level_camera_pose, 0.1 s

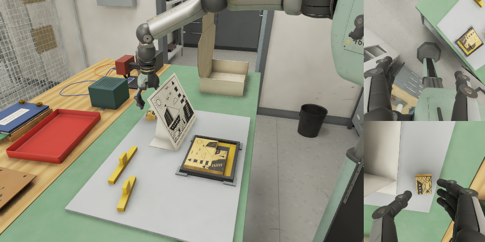R -145 530 1033, -1 100 -1, -100 -1 3, 53, tips 0 -36 145, 23 35 147, 0 35 147, -23 34 147. L 304 89 352, 0 100 0, -38 0 92, 126, tips 0 76 145, 23 -74 147, 0 -74 147, -23 -74 147. Base. Camera 611, 0 52 86, 100 1 0
R464632508499600499400499503053t500500500i500500500m500500500r500500500 L576522338500600500462500592126t500500500i500500500m500500500r500500500 B500500500

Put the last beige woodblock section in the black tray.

R464634509500600500400500506053r500499500
